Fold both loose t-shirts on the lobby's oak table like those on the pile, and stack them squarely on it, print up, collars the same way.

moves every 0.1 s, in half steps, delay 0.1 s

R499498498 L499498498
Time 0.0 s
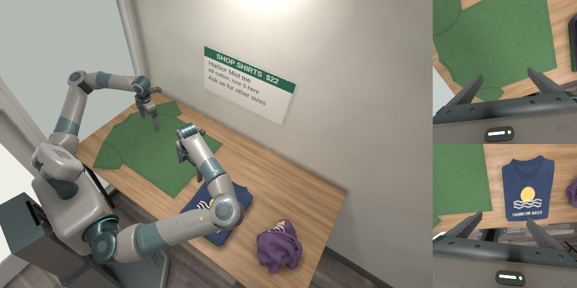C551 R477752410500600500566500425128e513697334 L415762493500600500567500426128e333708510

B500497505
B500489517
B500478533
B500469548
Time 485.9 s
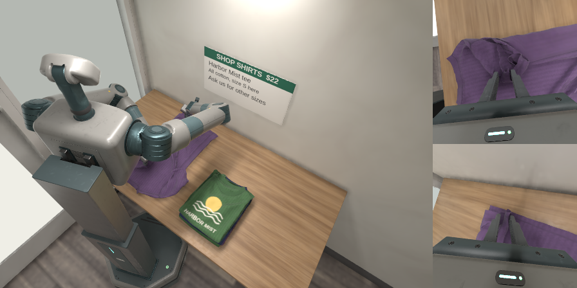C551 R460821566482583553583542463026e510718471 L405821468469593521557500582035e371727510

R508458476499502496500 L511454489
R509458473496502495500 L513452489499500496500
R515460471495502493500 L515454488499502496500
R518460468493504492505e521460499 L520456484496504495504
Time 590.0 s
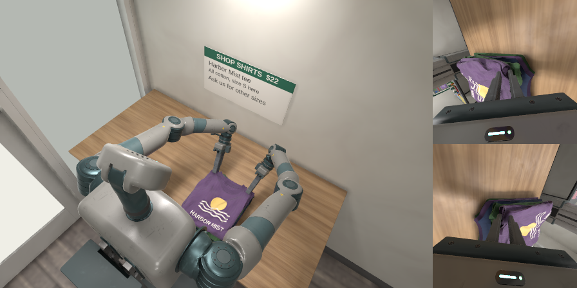C551 R552803410454578458455438435020e573716360 L508803441476578442545562565020e454717443

R508490510503500497500 L507490512503500497500
R510490515505500496500 L510490515505500496500
R513488518505500496500 L512488519507500495500
R514486520507500495500 L514488520507500495503
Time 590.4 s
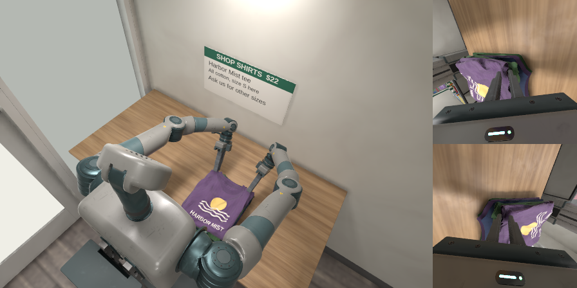C551 R554802413455579459454440434020e572715361 L510802444478579443546560566020e455716442

R516486520507500495500 L514486520507500495500
R516484520507500495500 L514486520507500495500
R516484520507500495500 L513484518509500495500
R513484518509500495503 L512482519509500495500
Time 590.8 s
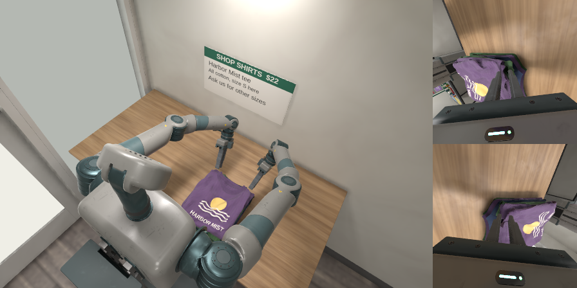C551 R557800416456581462453443433020e571713363 L512800447479581446547557567020e457714442

R513482518508500493500 L512480521509500495500
R513482518510500492500 L512480521509500495500
R515478518510500492500 L512480519509500495500
R515478516511500494500 L511478517510500492500
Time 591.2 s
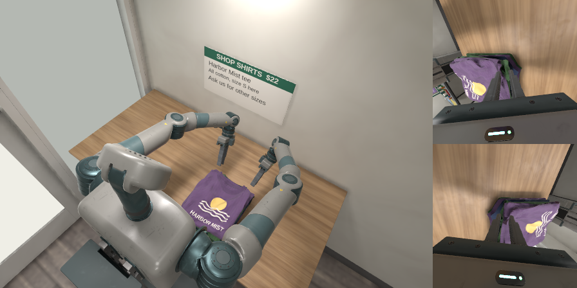C551 R559798420459585466451448430023e572711364 L515798451482585450549552570023e458711443

R512476515511500494500 L508476516510500492500
R509472512511500494504 L508472514510500492504
R508464510512500491500 L504466511512500491500
R509456507512500491504 L504458509514500491503
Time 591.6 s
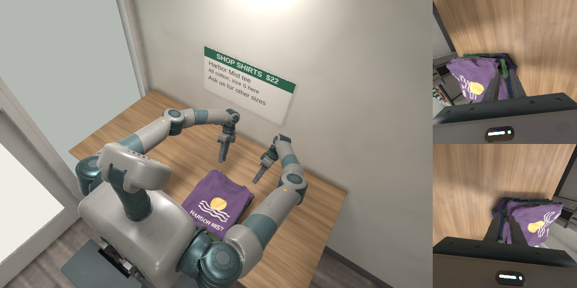C551 R562794423463588471449454427027e575707362 L517794454485588455551546573027e455708445

R508448505514500491500 L502446510515500490500
R510440503515500490503e540450474 L500438511515500490504
R510434503515500490500 L499434509515500488500
R510432503515500490503 L499432509515500488503e463448527
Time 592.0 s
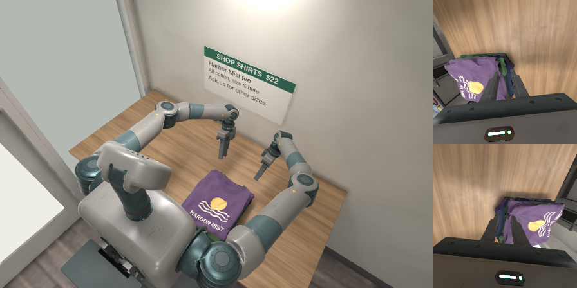C551 R563788424467591476447461424034e582701358 L517788456489592461553538576034e448702451

R509436501514500491500 L499436509513500489500
R508444499512500491503 L497444508512500491503
R504456500511500494500 L497456503509500495500
R504470499 L499468503505500496500
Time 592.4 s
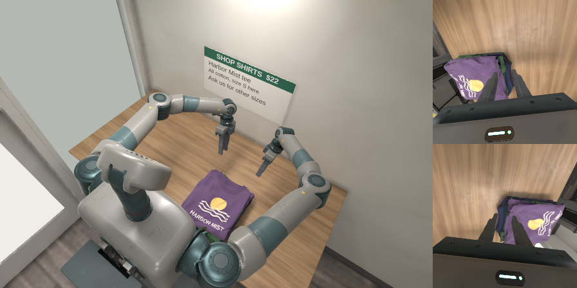C551 R565778425472595484445471421040e588692352 L517778458495595469555529578040e441694455

R502480499
R499490498502500499500
L497496497
hold
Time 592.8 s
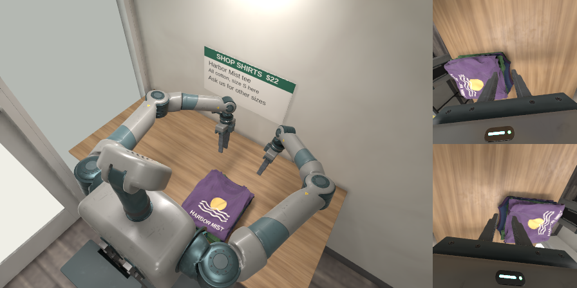C551 R566774425474596487445474421040e590690351 L517774459496596471555526579040e439691456

R499498496
hold
hold
R496494495500500500509 L496494495502500499508
R494488489502500499517 L493488492502500499517
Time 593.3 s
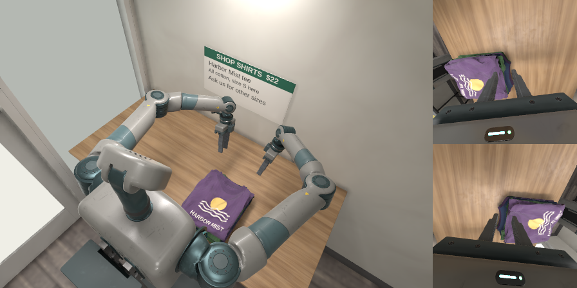C551 R566774425474596487445474421040e590689350 L517774458496596471555526579040e438691456

R488476481 L485476484504500499500
R483466472503500497509 L478466476503500497508
R480454463505500496500 L473454468505500496500
R477446455505500496508 L466446461505500496509
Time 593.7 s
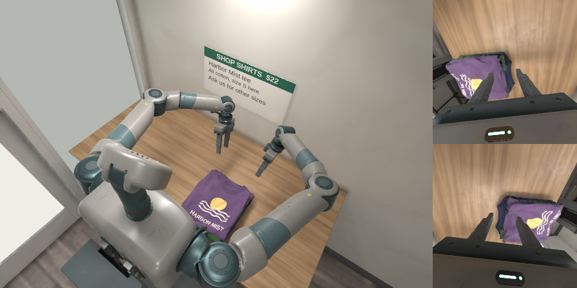C551 R564771423474596488445475420066e592688348 L516771457497596472556525579065e435689457

R472436449507500495500 L462438455507500495500
R468432444507500495509 L458432452507500495508
R467426440507500495500 L452426447507500495500
R463422437507500495508e526448450 L452422446507500495509
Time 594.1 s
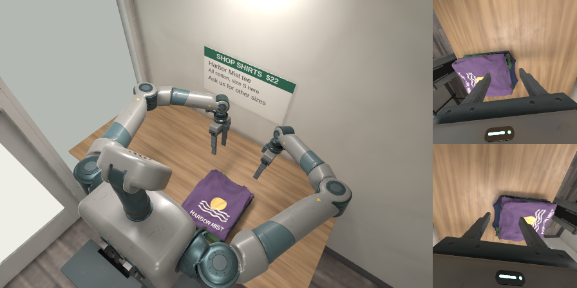C551 R561762416477597492444480420083e598681340 L510762451500597476556520580082e426683460

R465420434507500495500 L449420444507500495500
R465420434507500495509 L451420444507500495508
R465422434507500495500 L452422446507500495500
R466424438507500495508 L452424447507500495509
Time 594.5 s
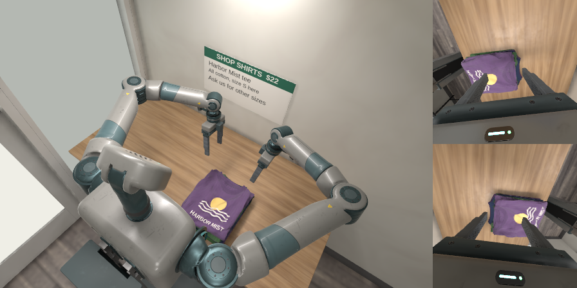C551 R555750406480598496443485419100e602673331 L503750442503598480557515581099e416676461

R467430442507500495500 L456430450505500496500e461458500
R471434447505500496509 L459436453505500496508e465458498
R473444452506500498500 L466444460505500496500
R478452459504500499508 L470452464503500497509
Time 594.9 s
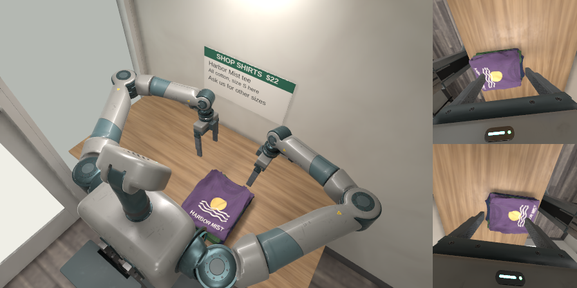C551 R551740398483599500443490418117e605666323 L497740435505599484557510582116e409669461

R482464470 L477464472
R488474479502500499500 L484474480502500499500
R491484488 L489484489
hold
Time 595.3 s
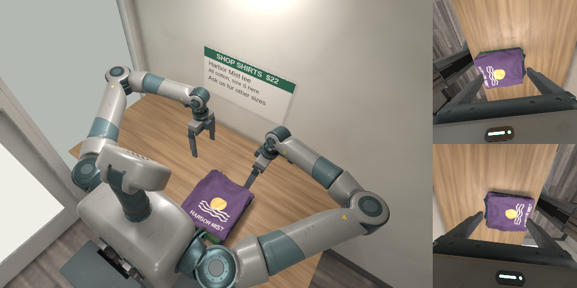C551 R547732391484599502443493418125e606662319 L492732430507599486557507582125e405664461

hold
hold
hold
B497500500
B487500500
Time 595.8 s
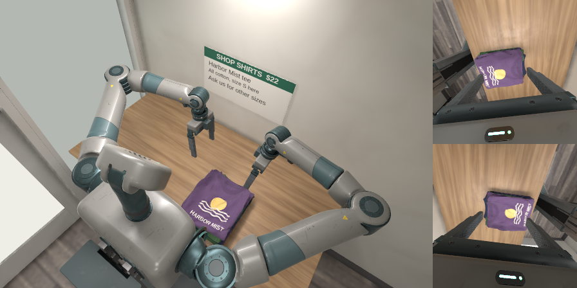C551 R547731391484599503443493418125e606662319 L492731429507599487557507582125e405664461

B473500500
B459500500
B449500500
B441500500
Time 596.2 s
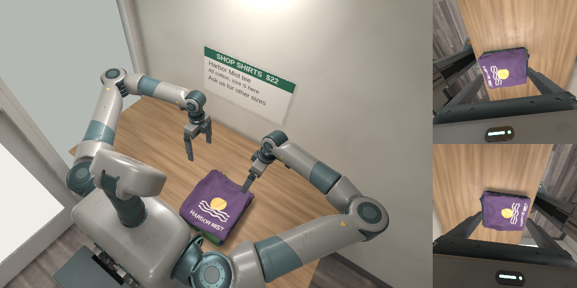C551 R542732384484599502443492418125e600661310 L487732422507599486557508582125e399664453

B439500500
B440500500
B445500500
B453500500
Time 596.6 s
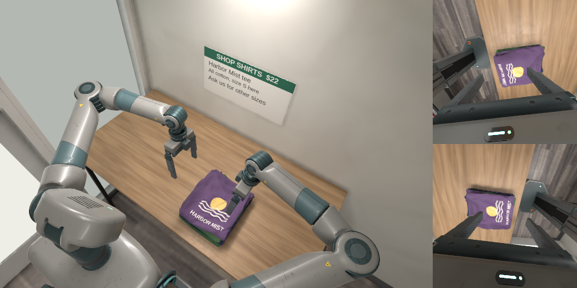C551 R526731360485599503443493418125e585662289 L470731399507599487557507582125e384664431

B465500500
B478500500
hold
R503502503
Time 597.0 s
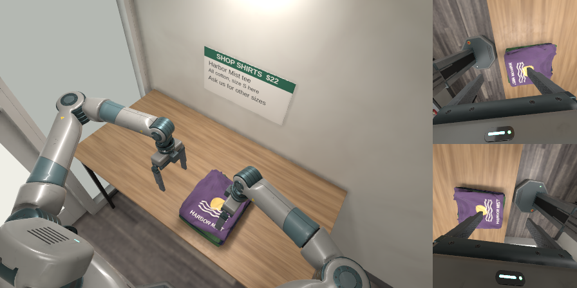C551 R517731347485599503443493418125e576662276 L461731386507599487557507582125e376664418

hold
hold
hold
hold
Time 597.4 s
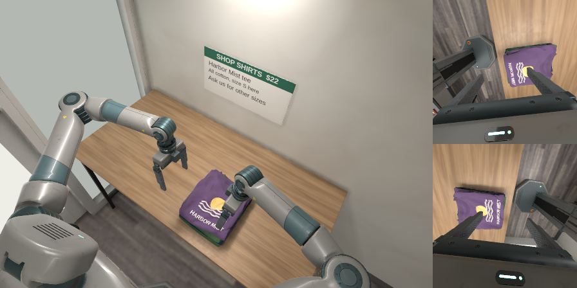C551 R518732349484599502443492418125e576662276 L463732388507599486557508582125e375664418

hold
hold
hold
hold
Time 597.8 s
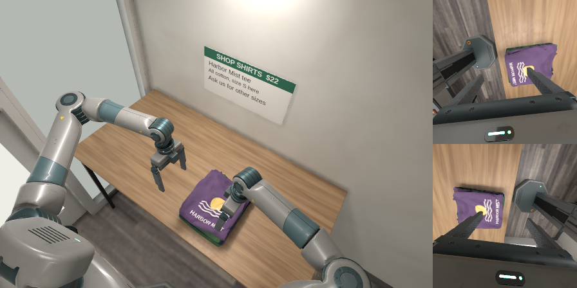C551 R517731347484599503443493418125e576662276 L462731386507599487557507582125e375664418

hold
hold
hold
hold
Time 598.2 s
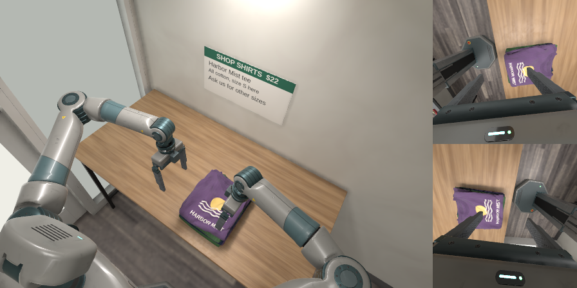C551 R518731348484599502443493418125e576662276 L462731387507599486557507582125e375664418

hold
hold
hold
hold
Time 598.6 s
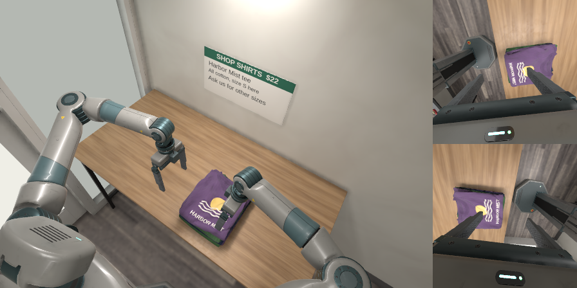C551 R517731348484599503443493418125e576662276 L462731386507599487557507582125e375664418

hold
hold
hold
hold
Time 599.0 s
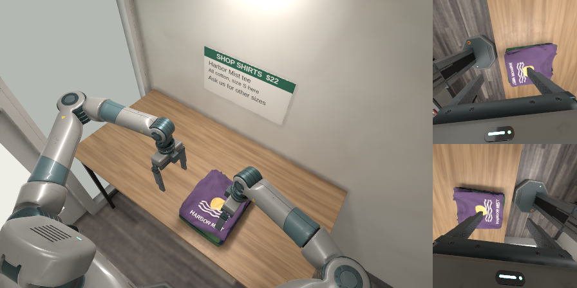C551 R517731348484599502443493418125e576662276 L462731386507599487557507582125e375664418

hold
hold
hold
hold
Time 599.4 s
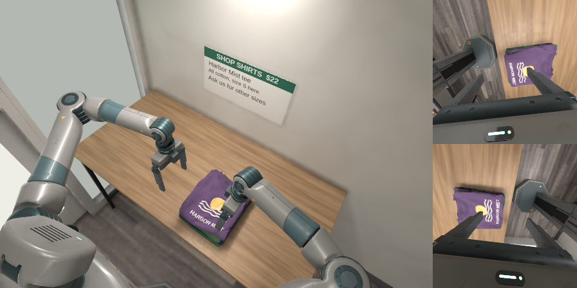C551 R517731348484599502443493418125e576662276 L462731386507599487557507582125e375664418

done
